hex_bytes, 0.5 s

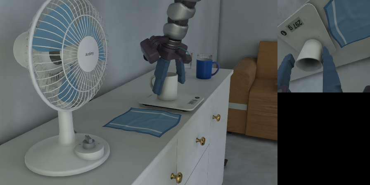R 67 313 1083, -22 95 24, -72 0 -69, 116. Camera 372, 0 28 96, 100 1 0

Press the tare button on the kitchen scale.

80882667F80080080000E
